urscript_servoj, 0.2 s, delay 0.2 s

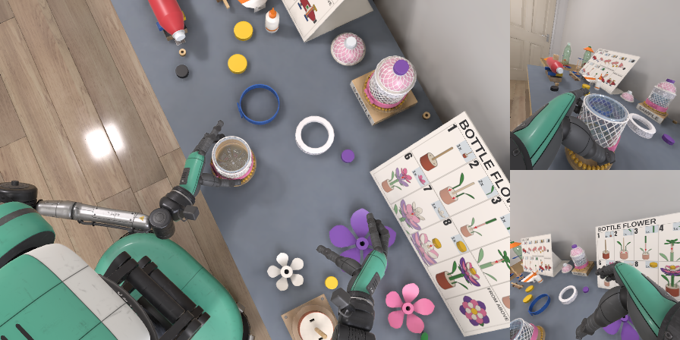R joints 1 56 10 126 65 -46 59, 507 -230 219, 26 75 -61, 96 -29 6, 96, tips 15 -12 123, 21 106 124, 4 106 125, -13 107 122, -28 104 102. L joints 10 30 -51 117 -53 -67 139, 483 76 58, 77 -40 -49, -57 -79 -24, 96, tips 19 7 124, 25 -134 107, 3 -94 126, -13 -92 121, -29 -114 95. Torso joints 228. Base. Camera 320 -151 1370, 14 13 -98, 67 -74 0
servoj([0.0130, 0.9782, 0.1700, 2.1964, 1.1346, -0.8102, 1.0300]) # right
rq_move(0) # right
set_thumb([0.015, -0.012, 0.123]) # right
set_index([0.021, 0.106, 0.124]) # right
set_middle([0.004, 0.106, 0.125]) # right
set_ring([-0.013, 0.107, 0.122]) # right
set_little([-0.028, 0.104, 0.102]) # right
servoj([0.1781, 0.5271, -0.8972, 2.0489, -0.9214, -1.1740, 2.4291]) # left
rq_move(0) # left
set_thumb([0.019, 0.007, 0.124]) # left
set_index([0.025, -0.134, 0.107]) # left
set_middle([0.003, -0.094, 0.126]) # left
set_ring([-0.013, -0.092, 0.121]) # left
set_little([-0.029, -0.114, 0.095]) # left
set_torso([0.228])
set_base([0.000, 0.000, 0.0000])

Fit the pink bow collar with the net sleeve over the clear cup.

servoj([0.1726, 0.5216, -0.9001, 2.0208, -0.9392, -1.1603, 2.4525]) # left
rq_move(14) # left
set_thumb([0.018, -0.003, 0.125]) # left
set_middle([0.003, -0.089, 0.126]) # left
set_ring([-0.012, -0.085, 0.121]) # left
set_little([-0.028, -0.114, 0.095]) # left
